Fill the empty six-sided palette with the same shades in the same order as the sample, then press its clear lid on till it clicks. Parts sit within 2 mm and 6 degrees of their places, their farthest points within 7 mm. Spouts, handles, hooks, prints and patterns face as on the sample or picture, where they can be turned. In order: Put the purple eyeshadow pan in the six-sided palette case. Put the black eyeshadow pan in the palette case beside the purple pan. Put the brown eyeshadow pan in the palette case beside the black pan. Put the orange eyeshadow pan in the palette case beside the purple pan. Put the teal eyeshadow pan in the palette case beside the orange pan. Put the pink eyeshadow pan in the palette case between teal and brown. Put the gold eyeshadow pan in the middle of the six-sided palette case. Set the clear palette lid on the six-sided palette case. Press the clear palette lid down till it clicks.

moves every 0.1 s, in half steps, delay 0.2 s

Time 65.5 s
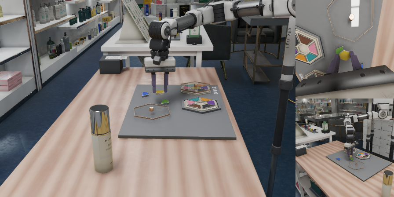C520 R512602547499600500400499493032e575536613

R621512478500516497500
R599514482500512497500
R564514489499508498500
R535514493e512518506
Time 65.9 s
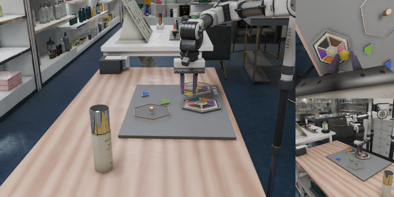C520 R539603542499600500400499505032e584537621

R513512498500502500500
R504510499
hold
hold
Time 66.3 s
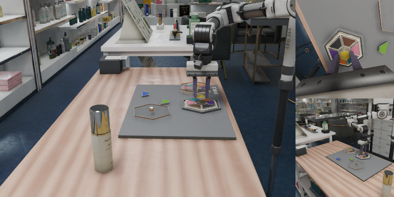C520 R548606541499600500400500509032e587540623

hold
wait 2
R500506500
R500512500
R500516500
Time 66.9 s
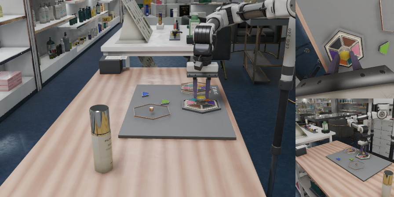C520 R548606541500600500400500509032e587540623

R500516500
R500516500
R500514500
R500508500
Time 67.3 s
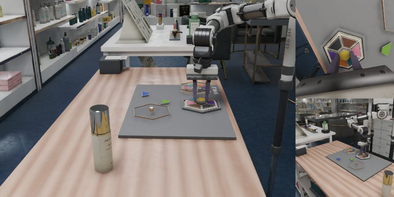C520 R548609541499600500400500509032e587541622

R500506500
hold
hold
hold
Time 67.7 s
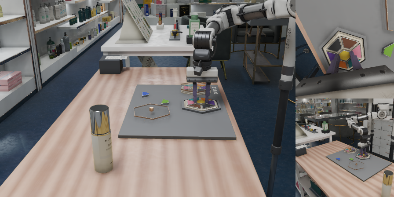C520 R548611541500600500400500509032e587542622

R500500500500500500496
R500500500500500500509
R500500500500500500510
R500500500500500500503
R500494500
R500484500500500500497
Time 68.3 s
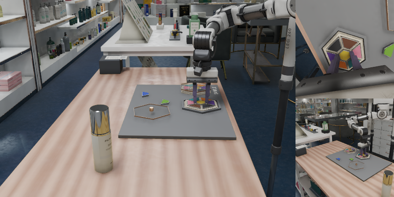C520 R548611541500600500400500509039e587542622

R496470498500500500497
R491460494500500500497
R472458489
R444464480500500500497
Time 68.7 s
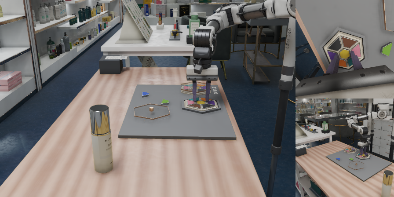C520 R547607541500600500400500509035e586540622

R413478468e445494451
R390492458e434498437
R377502453e428500422
R372506451e429502413
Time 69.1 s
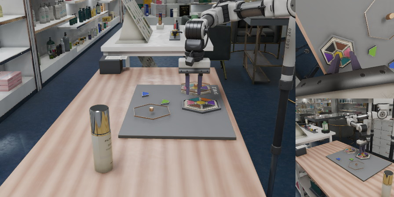C520 R534601536500600500400500509030e576537614

R379508454
R397510460
R424508472
R455506484
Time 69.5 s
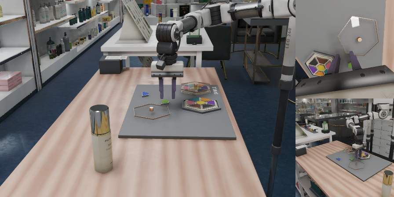C520 R510602527500600500400500509030e563537597

R480504493
R493502498
hold
hold
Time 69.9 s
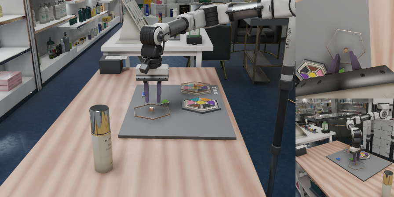C520 R502603523500600500400500509030e561537592

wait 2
R496510498
R494518495
R494526492
R496526495
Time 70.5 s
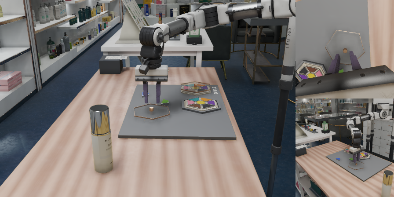C520 R501604523499600500400499509030e561537592

R498524497
R499518498500498500500
R500510500
R500506500
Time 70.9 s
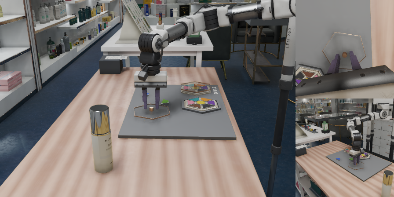C520 R500609522500600500400500509030e560540590

hold
hold
hold
R500500500500500500494
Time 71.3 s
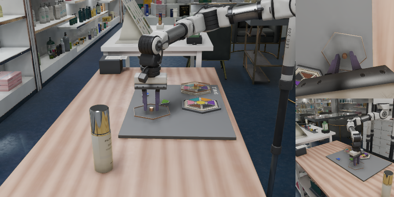C520 R500610522500600500400500508030e560540590

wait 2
R500500500500500500494
hold
R500500500500500500494
hold
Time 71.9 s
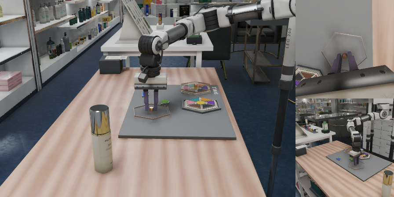C520 R500610522500600500400500508020e560540590

R500500500500500500495
hold
R500500500500500500495
R500494500
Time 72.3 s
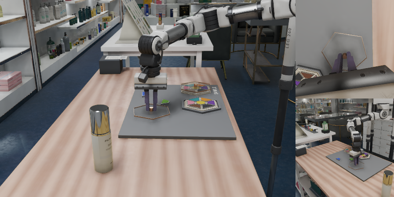C520 R500610522500600500400500508014e560540590

R500484500
R504472502
R509460506500502500500
R528458511500504500500
R557464522500506500500
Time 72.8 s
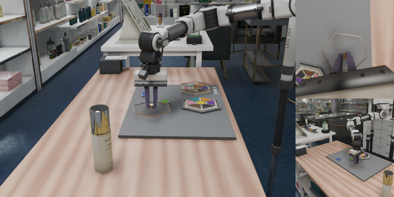C520 R501605523500600500400500508014e560538591

R588476536502508499500
R612488548500510497500e557506585
R627498552499510498500e569516588
R633506552499510498500
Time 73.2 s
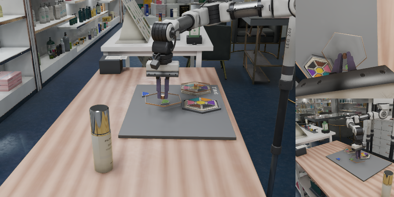C520 R514600528499600500401499513014e565536600

R625510548502510499500
R608514543500510497500
R579516531500508497500
R547516519
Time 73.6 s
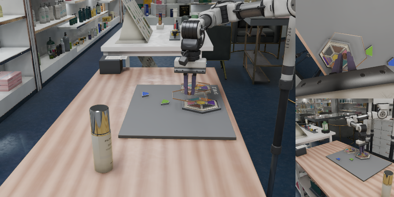C520 R539601538499600500402499520014e579538617

R522514509
R507510502
R500506500
hold
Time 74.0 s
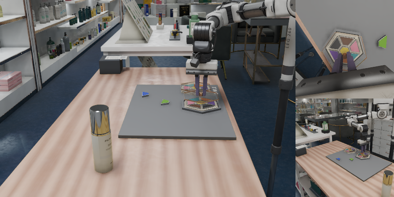C520 R548604541500600500402500522014e587539623

R500502500
hold
hold
hold
R500504500
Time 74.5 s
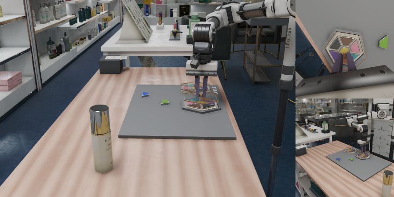C520 R548605541500600500402500522014e587540623

R500508500
R502512499
R502512499
R500510500
R500506500
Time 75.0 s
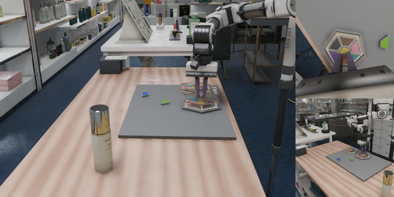C520 R548606541500600500402500522014e587540623

R500506500
hold
R500504500
R500504500
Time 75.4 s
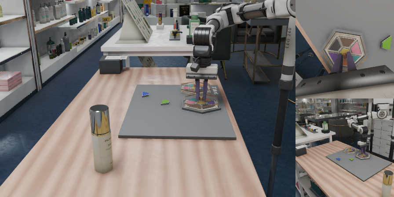C520 R548608541500600500402500522014e587541622

R500506500
R500506500
hold
R500502500500502500500
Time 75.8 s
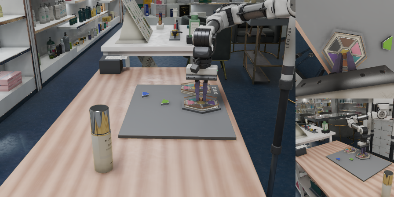C520 R548609541500600500402500522014e587541622

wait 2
R500506500
R500510500
R500514500
R500518500
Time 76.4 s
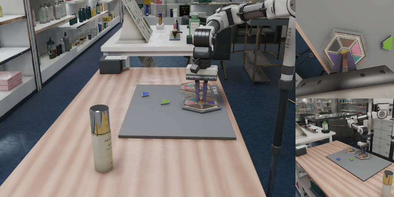C520 R548609541500600500403500523014e587542622

R500520500500500500500e504516499
R500522500
hold
hold
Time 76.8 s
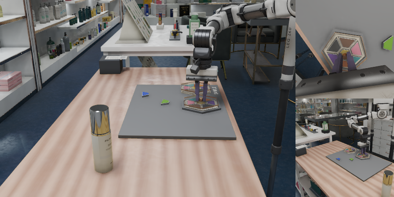C520 R548610541500600500403500523015e587542622

R500522500
R500526500
R500528500
R500532500
R500534500
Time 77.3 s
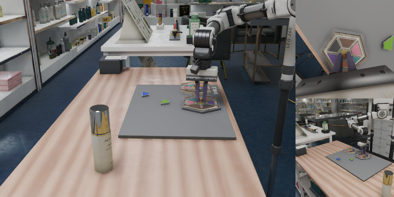C520 R548610541499600500403499523014e587543622

R500536500
R500536500
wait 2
R500528500
R500518500
R500510500
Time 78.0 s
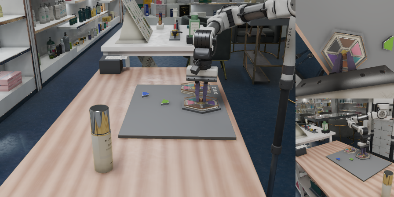C520 R548610541499600500403499523014e587543622

R500504500500500500520
R500502500
hold
hold
